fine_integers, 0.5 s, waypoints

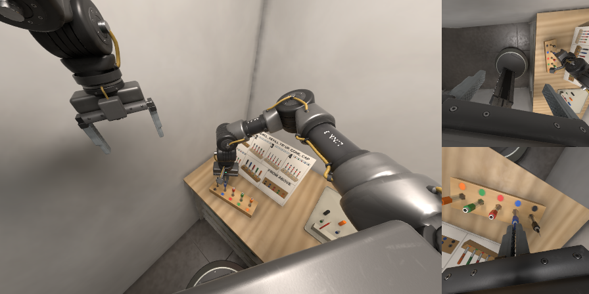R 501 -137 142, 2 -1 -100, 31 95 -1, 4. L 431 119 542, -9 -2 -100, 25 -97 0, 110. Base. Camera 129 -20 785, 67 -17 -72, -24 -97 0
50059,-13719,14231,4850,30858,-161,421,43097,11915,54245,31047,3897,-1363,11000,0,0,0

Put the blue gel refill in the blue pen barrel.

50020,-13713,12738,4855,30818,-115,39,43058,11914,54276,31047,3902,-1355,11000,-4,-6,-2
